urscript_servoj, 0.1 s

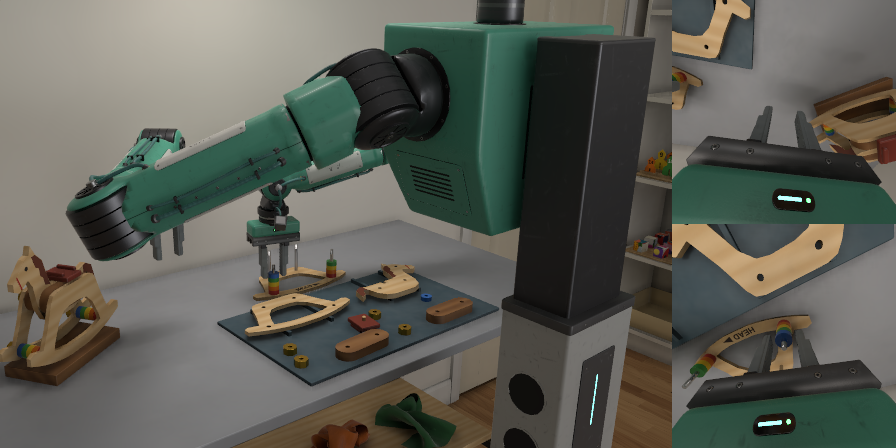R joints 67 5 -95 71 -110 75 -96, 586 64 61, 0 0 -100, 26 97 0, 34. L joints 47 53 -53 103 67 -95 40, 561 334 176, 0 -1 -100, 1 100 -1, 34. Torso joints 721. Base. Camera -684 951 673, 73 -61 -31, -64 -77 2
servoj([1.1696, 0.0897, -1.6665, 1.2372, -1.9170, 1.3176, -1.6694]) # right
rq_move(176) # right
servoj([0.8208, 0.9244, -0.9316, 1.7917, 1.1608, -1.6542, 0.7018]) # left
rq_move(176) # left
set_torso([0.721])
set_base([0.000, 0.000, 0.0000])

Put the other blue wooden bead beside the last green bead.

servoj([1.1710, 0.0914, -1.6669, 1.2472, -1.9177, 1.3208, -1.6617]) # right
set_base([0.000, 0.000, 0.0002])
